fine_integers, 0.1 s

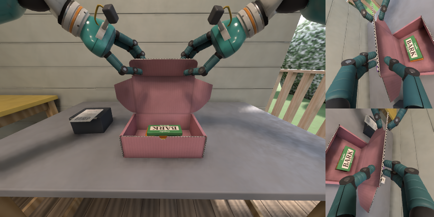R 560 -74 260, 46 69 -56, 67 15 73, 17, tips 0 -19 146, 12 16 146, -12 14 146. L 560 73 262, 46 -69 -56, -66 15 -73, 16, tips 0 18 146, 12 -15 146, -12 -15 146. Base. Head 0 22. Camera 201 0 266, 93 0 -37, 0 -100 0
55954,-7383,26026,14020,23509,14526,1713,0,-1936,14617,1151,1578,14647,-1151,1396,14598,55981,7280,26242,-14014,23429,-14491,1592,0,1840,14605,1151,-1456,14621,-1152,-1469,14594,0,0,0,7,3843

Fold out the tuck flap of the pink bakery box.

56380,-7353,26540,15237,23463,14699,2896,0,-2295,14609,1151,2465,14646,-1152,2142,14643,56319,7243,26746,-15236,23319,-14685,2572,0,2266,14616,1152,-2012,14663,-1151,-2086,14634,-9,9,-1,8,3841
